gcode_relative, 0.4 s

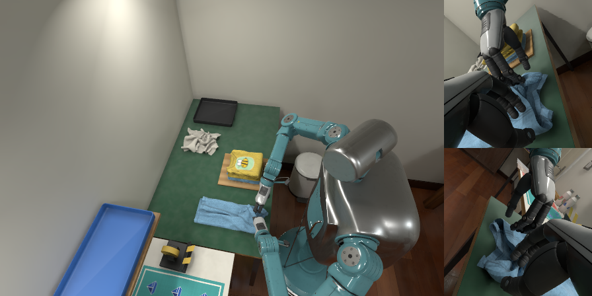R 360 -54 42, 4 12 -99, 38 92 12, 28, tips 15 26 124, 21 68 125, 4 68 125. L 360 59 42, 5 -12 -99, -37 92 -13, 27, tips 15 -26 124, 21 -68 125, 4 -68 126. Base. Camera 400 486 1195, 15 -60 -78, -98 -18 -5

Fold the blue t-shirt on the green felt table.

T1 G91 G1 X-1.0 Y0.4 Z-13.7 A-0.3 B-0.3 C0.0 S27.8
T2 G91 G1 X-0.2 Y0.1 Z-13.7 A0.3 B0.4 C0.0 S27.6
